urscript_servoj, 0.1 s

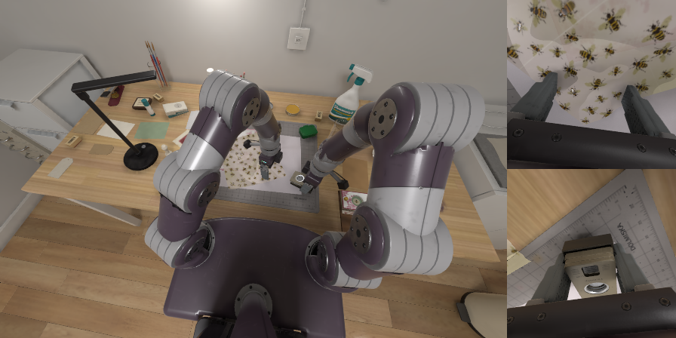R joints -3 7 31 123 10 18 -70, 333 -163 44, 2 5 -100, -90 43 0, 56. L joints -27 35 12 104 13 29 -95, 401 -15 17, -4 -10 -99, 93 -36 0, 86. Torso joints 575. Base. Camera 7 7 684, 49 6 -87, 13 -99 0
servoj([-0.0563, 0.1195, 0.5416, 2.1387, 0.1669, 0.3176, -1.2269]) # right
rq_move(103) # right
servoj([-0.4781, 0.6138, 0.2165, 1.8068, 0.2208, 0.5020, -1.6537]) # left
rq_move(21) # left
set_torso([0.575])
set_base([0.000, 0.000, 0.0000])

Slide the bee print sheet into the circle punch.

servoj([-0.0562, 0.1193, 0.5397, 2.1376, 0.1655, 0.3211, -1.2254]) # right
rq_move(130) # right
servoj([-0.3847, 0.6122, 0.2622, 1.7886, 0.5357, 0.5339, -2.0287]) # left
rq_move(22) # left
set_base([0.000, 0.000, 0.0002])
